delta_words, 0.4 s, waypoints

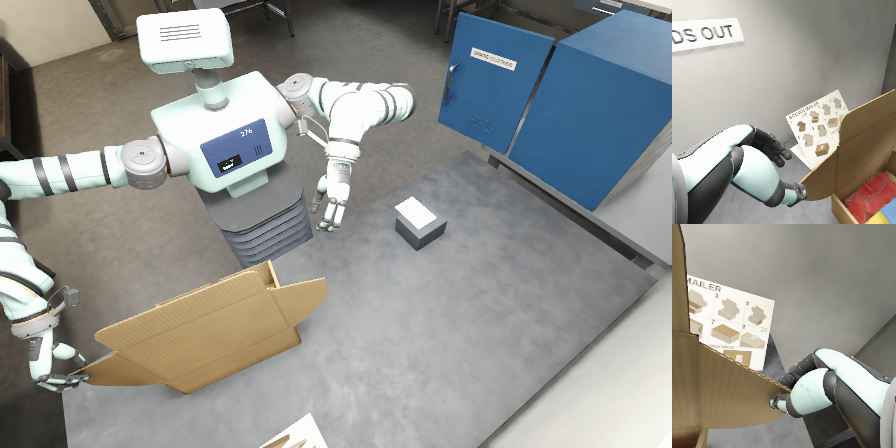R -533 647 161, 35 93 -6, -15 -1 -99, 0, tips 12 33 105, 17 42 105, 3 47 105. L -71 502 403, -50 84 -19, -32 2 95, 34, tips 13 -16 105, 18 -62 105, 3 -62 105. Base. Camera 925, -6 79 61, 100 7 0

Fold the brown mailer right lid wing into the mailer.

R right 0 ccw 2t507514495i500494498m501492496 L left 39 up 29 near 46 tipnear 2 ccw 3 tipleft 5 close 1t500499499i500499500m500500500 B500500500
